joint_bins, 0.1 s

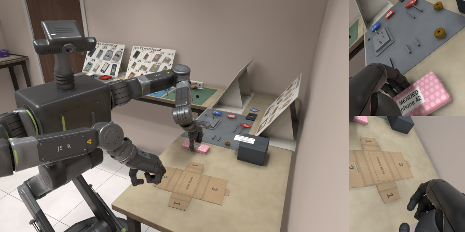R joints 117 35 -103 116 87 -48 29, 434 -6 126, 0 0 -100, 55 84 0, 12, tips 17 28 106, 18 66 108, 6 43 74, -10 40 66, -22 39 60. L joints 116 75 -122 130 68 -109 152, 330 414 18, 0 0 -100, 15 -99 0, 51, tips 16 -14 124, 21 -79 125, 4 -80 125, -13 -80 122, -27 -77 109. Torso joints 213. Base. Camera 859 -424 633, -56 71 -43, 79 62 0

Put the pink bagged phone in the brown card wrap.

128 128 128 128 128 128 128 31 128 128 128 128 128 128 128 128 128 128 128 128 128 128 128 128 128 128 128 128 128 128 94 128 128 128 128 128 128 128 128 128 128 128 128 128 129 128 128 128 128 128
